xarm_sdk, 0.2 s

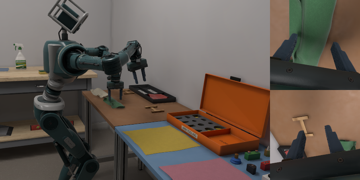R 419 -298 222, 26 0 -97, -97 1 -26, 41. L 366 7 37, 1 1 -100, 100 0 1, 70. Base. Camera -225 -1730 526, 38 90 -23, 92 -39 3
right.set_servo_cartesian([419.1, -298.0, 222.2, -164.9, 0.2, -90.4])
right.set_gripper_position(314)
left.set_servo_cartesian([366.1, 6.7, 37.4, 179.5, -0.4, 89.9])
left.set_gripper_position(544)
base.move(0.0, 0.0, 0.0)

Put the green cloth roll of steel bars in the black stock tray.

right.set_servo_cartesian([419.2, -297.9, 222.2, -164.9, 0.2, -90.4])
left.set_servo_cartesian([367.8, 6.9, 33.1, 179.5, -0.3, 89.9])
base.move(-0.1, -0.1, 0.0)
